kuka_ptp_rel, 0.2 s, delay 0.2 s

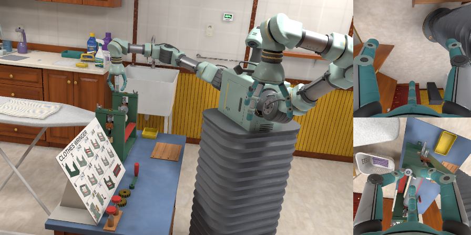R joints 114 61 -118 51 -115 117 -10, 485 -609 300, -4 3 -100, -74 67 5, 41, tips 0 -28 146, 25 14 147, -25 15 146. L joints 14 130 13 108 -87 125 -112, 273 409 528, 0 0 -100, 0 -100 0, 142, tips 0 82 147, 71 -41 147, -71 -41 147. Torso joints 427. Base. Camera 899 1199 840, -38 -86 -35, -92 37 9

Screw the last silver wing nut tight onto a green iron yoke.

R: PTP_REL {A1 1.90, A2 2.61, A3 0.17, A4 6.76, A5 -1.50, A6 0.73, A7 3.91}
R: GRIP(42.5)
L: PTP_REL {A1 -0.17, A2 -0.01, A3 0.01, A4 -0.11, A5 -0.01, A6 -0.06, A7 -0.03}
